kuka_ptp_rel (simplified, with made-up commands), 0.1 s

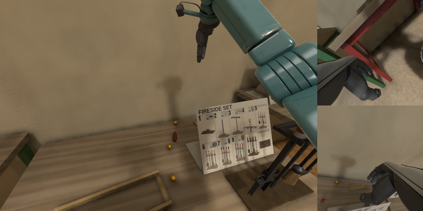R joints 125 21 -54 46 38 -104 40, 718 -321 1101, 3 -2 -100, 83 -55 4, 44, tips 15 17 124, 21 76 125, 4 77 126. L joints -46 2 37 100 96 -36 -87, 95 420 483, 0 0 -100, -100 0 0, 49, tips 15 -15 124, 21 -79 126, 4 -79 125. Torso joints 125. Base. Head -15 31. Camera 243 -24 1198, 83 -23 -51, -26 -96 0

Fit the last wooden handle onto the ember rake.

R: PTP_REL {A1 -0.68, A2 0.08, A3 -0.02, A4 0.42, A5 -0.18, A6 0.21, A7 0.57}
R: GRIP(44.0)
